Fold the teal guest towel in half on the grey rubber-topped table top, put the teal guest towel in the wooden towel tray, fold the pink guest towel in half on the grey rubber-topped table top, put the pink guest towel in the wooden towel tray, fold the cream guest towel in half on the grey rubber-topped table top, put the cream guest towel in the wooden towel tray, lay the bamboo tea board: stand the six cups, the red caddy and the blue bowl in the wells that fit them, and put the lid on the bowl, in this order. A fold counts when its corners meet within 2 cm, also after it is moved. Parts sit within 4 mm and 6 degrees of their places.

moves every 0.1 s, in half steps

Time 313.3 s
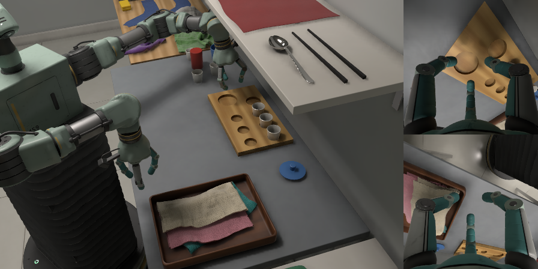C540 R445695437500600500482500598051t500467647i529516646m471517646e388634395 L513700565516599499599484496059t500538647i533481647m468481647e449657604

L417500587501504499500e417544557
L415500588500504500500
L417498590500504500500
L417500590500504500500
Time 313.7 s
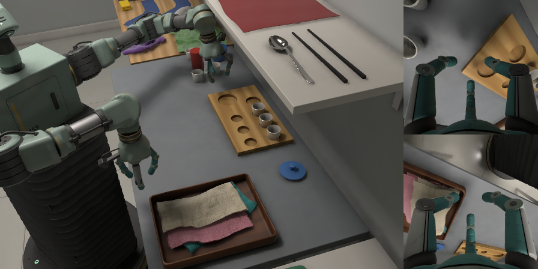C540 R445695437500600500482500598051t500467647i529516646m471517646e388634394 L500700579517599498598483494059t500538647i533481647m468481647e435664613

L418502588500504500500
L420504587500504500500
L424510583
L430514578
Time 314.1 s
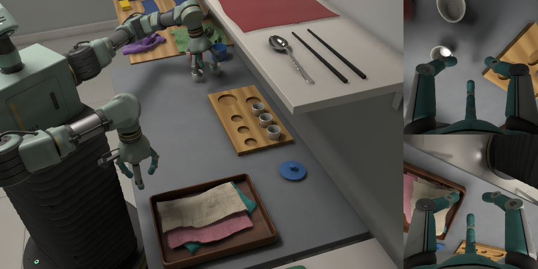C540 R445695437500600500482500598051t500467647i529516646m471517646e388634394 L489701592517599498598483492059t500538647i533481647m468481647e420667620

L442514567
L453512555
L464510540
L474506528
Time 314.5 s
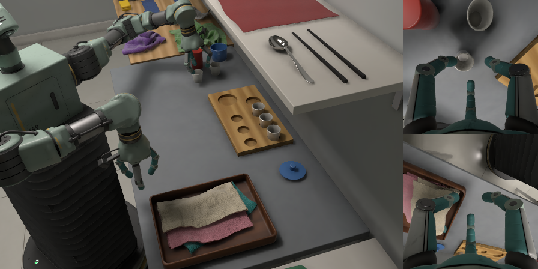C540 R445695437500600500482500598051t500467647i529516646m471517646e389634395 L482704601517599498598483492059t500538647i533481647m468481647e409668623

L483502517
hold
hold
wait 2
L497502500
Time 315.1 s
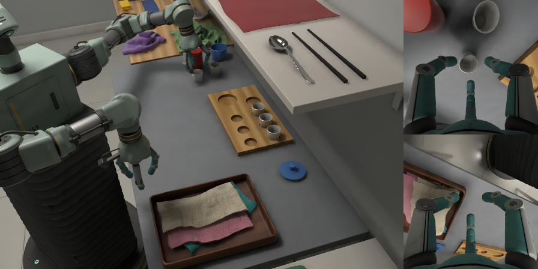C540 R445695437500600500482500598051t500467647i529516646m471517646e389634395 L481704603517599498598483492059t500538647i533481647m468481647e407668623

L497506500
L496514501
L497520503
L497526503
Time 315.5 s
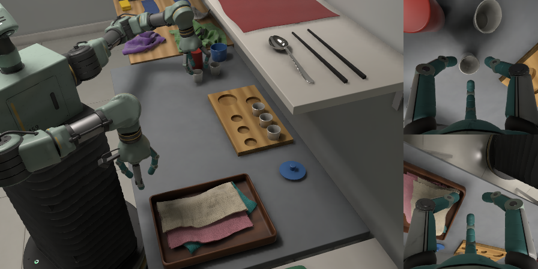C540 R445695437500600500482500598051t500467647i529516646m471517646e389634395 L480706603517599498598483492059t500538647i533481647m468481647e406669623

L499528501
L497528500e497526497
L497528500e497524497
L497524500
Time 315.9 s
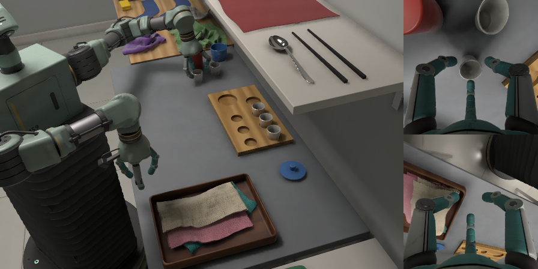C540 R445695437500600500482500598051t500467647i529516646m471517646e388634395 L480711603517599498598483492059t500538647i533481647m468481647e405672623

L497518500
hold
hold
hold
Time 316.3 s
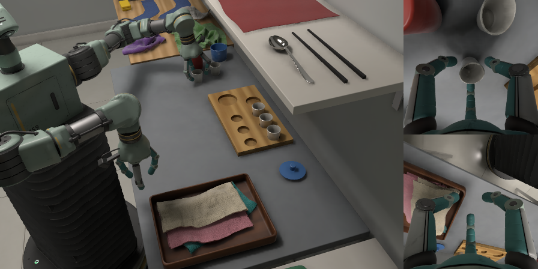C540 R445695437500600500482500598051t500467647i529516646m471517646e388634395 L480714603517599498598483492059t500538647i533481647m468481647e405673623

hold
Lt500495500i496502500m505503500
Li495503500
Lt500495500m505503500
Lt500495500i495503500m505503500
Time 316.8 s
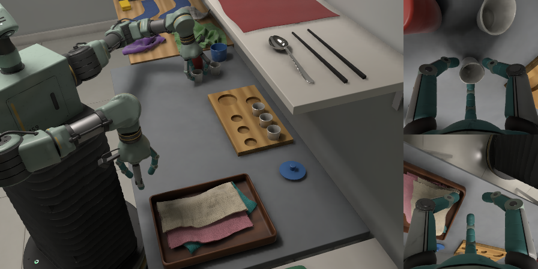C540 R445695437500600500482500598051t500467647i529516646m471517646e388634395 L480714603517599498598483492049t500533647i528484647m472484647e405674623

Lt500495500i495503500m505503500
Lt500495500i495503500m505503500
Lt500495500i495503500m505503500
Lt500500499i495503500m501500500
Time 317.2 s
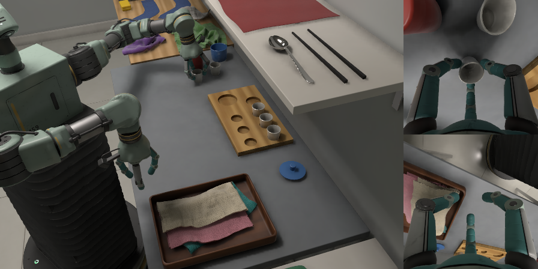C540 R445695437500600500482500598051t500467647i529516646m471517646e388634395 L480714603517599498598483492040t500529647i524486647m476486648e405674623

Lt500497499i496502498m505503498
Lt500493498i492504497m509505496
Lt500494498i494503497m508505496
Lm507504497
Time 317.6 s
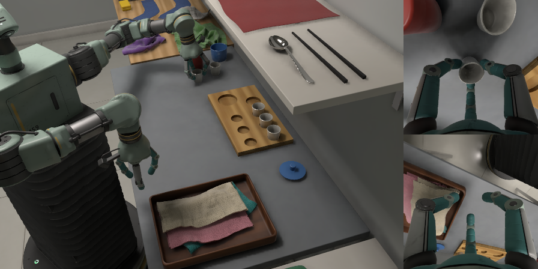C540 R445695437500600500482500598051t500467647i529516646m471517646e388634395 L480714603517599498598483492039t500528647i523487647m477487647e405673623

hold
hold
L497490500
L497482500
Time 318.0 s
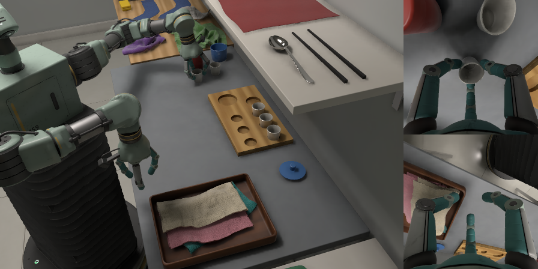C540 R445695437500600500482500598051t500467647i529516646m471517646e388634395 L480714603517599498598483492039t500528646i524487647m477487647e405673623

L497472500i493504498
L499462499i493504497m507505497
L500454494m508505497
L504448486t500494498
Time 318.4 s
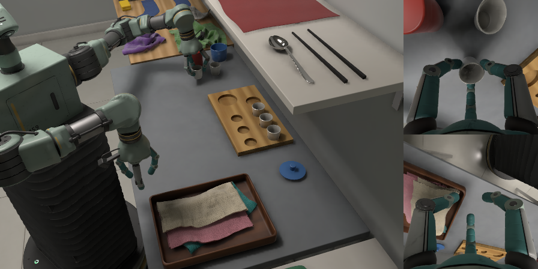C540 R445695437500600500482500598051t500467647i529516646m471517646e388634395 L481708603517599498598483492038t500528646i523487646m477487647e406671623

L512452468501502499500e534478496
L522460446e549486492
L532474424501504499500e565492486
L538484407500504500500e576494481
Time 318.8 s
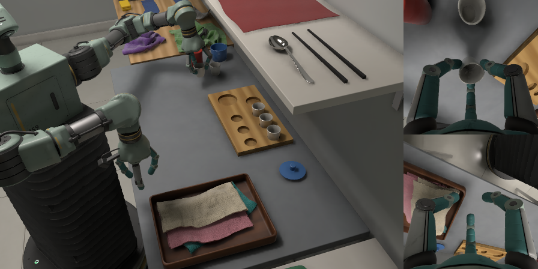C540 R445695437500600500482500598051t500467647i529516646m471517646e388634395 L484703595517598499598483491038t500528646i523487646m477487647e412668622

L543492398500506500500e587492474
L543494395e587494471
L543494392500506500500
L543494392
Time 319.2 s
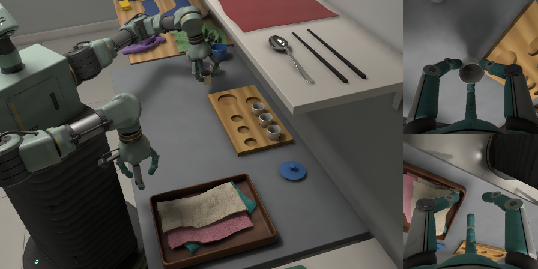C540 R445695437500600500482500598051t500467647i529516646m471517646e388634395 L491702578517599498598483488038t500528646i523487646m477487647e424667618

L543496392500506500500
L543496392
L545496394500506497500
L545494394
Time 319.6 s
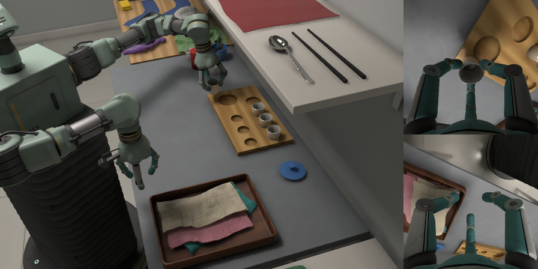C540 R445695437500600500482500598051t500467647i529516646m471517646e388634395 L498702561517599498597483485038t500528646i523487646m477487647e438662611

L545494394499506499500
L543494392
L543496392500506500500
L543496392
